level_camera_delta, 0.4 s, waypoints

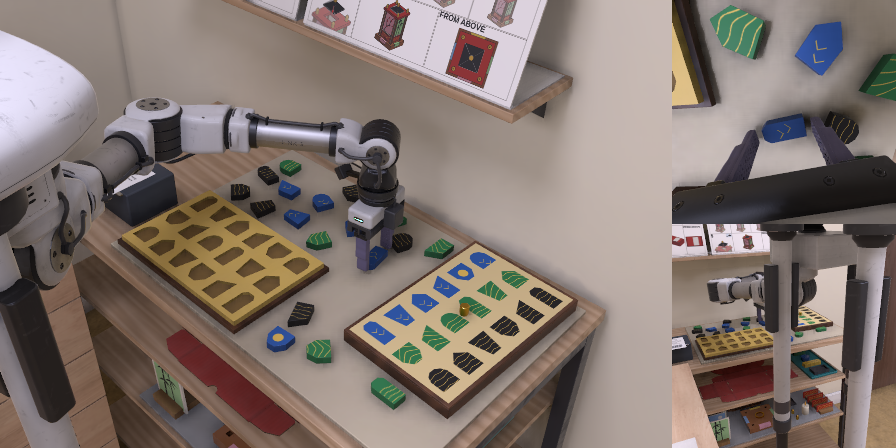R 74 891 1085, 0 100 0, 57 0 82, 66. Base. Camera 1722, 0 61 79, 100 -1 0

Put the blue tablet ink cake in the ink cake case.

R500503500500500500479 B500500500
